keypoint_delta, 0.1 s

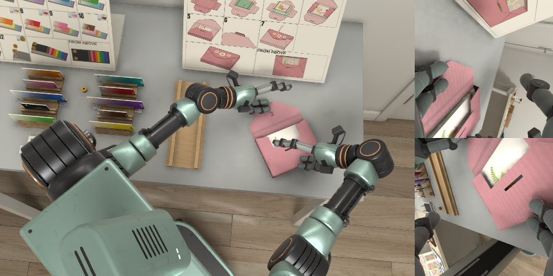R 229 1230 344, -69 68 25, 64 73 -22, 107, tips 0 -63 145, 12 61 147, -12 62 147. L 194 1248 512, 86 46 21, 44 -89 15, 89, tips 0 54 146, 12 -52 146, -12 -52 147. Base. Camera 1308, 0 95 30, 100 0 0

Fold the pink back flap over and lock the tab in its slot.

R499505500496493501501504498t500500500i500503499m500508498 L502499496502498501495505504t500500500i500499500m500500500 B500500500
